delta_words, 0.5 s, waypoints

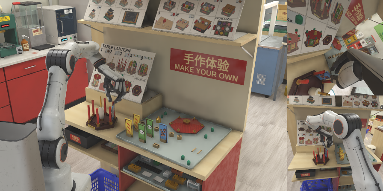R -166 676 1529, -7 97 -25, 99 4 -12, 13, tips 21 49 176, 34 83 178, 9 84 178, -14 57 94, -31 56 85. Base. Camera 831, 0 39 92, 100 0 0

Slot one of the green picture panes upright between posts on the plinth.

R right 85 up 4 near 113 tipaway 1 ccw 33 tipright 1 open 1t500499500i500501500m500501500r500500500l500500500 B500500500
